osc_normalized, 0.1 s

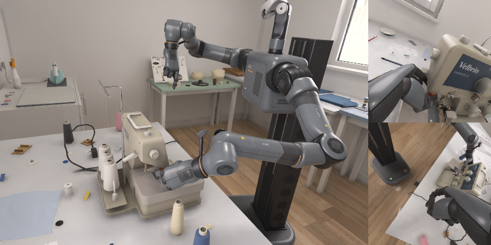R 520 -90 1073, 22 -52 -83, -16 82 -55, 0, tips 35 77 95, 30 110 121, 6 40 65, -13 38 60. L 565 405 867, 32 -79 -53, -85 -49 21, 6, tips 17 -30 123, 25 -60 125, 6 -45 64, -14 -43 57. Base. Camera 605 1051 1312, -14 -91 -38, -99 12 6

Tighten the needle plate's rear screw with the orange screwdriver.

[0.000, 0.000, 0.000, 0.000, 0.000, 0.000, 1.00, 0.000, 0.000, 0.000, 0.000, 0.000, 0.000, 0.000, 0.000, 0.000, 0.000, 0.000, 0.000, -0.032, 0.018, 0.000, 0.000, 0.001, 0.097, 1.00, 0.000, 0.000, 0.000, 0.000, 0.000, 0.000, 0.000, 0.000, 0.000, 0.000, 0.000, 0.000, 0.000, 0.000, 0.000]
